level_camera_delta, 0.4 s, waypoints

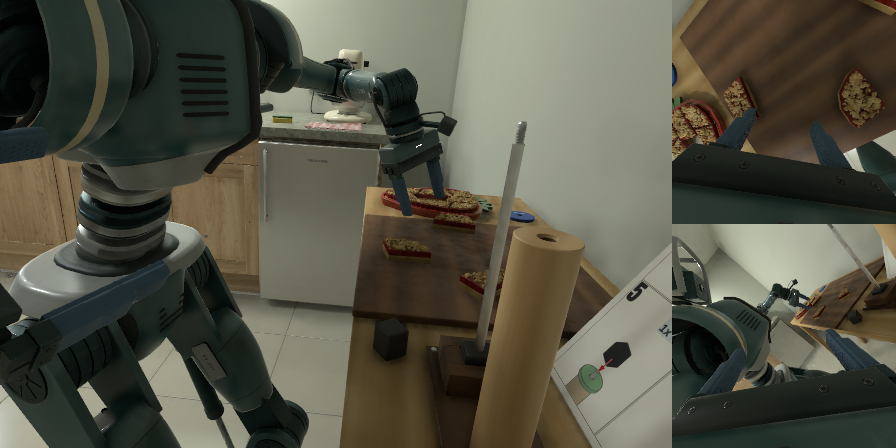R -153 93 257, 43 0 90, 72 60 -34, 110. L 176 228 782, 34 94 -1, -77 28 -57, 76. Base. Camera 314, 2 34 94, 100 -5 0

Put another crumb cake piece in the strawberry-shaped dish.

R500500500 L453514406507533539500 B500500500
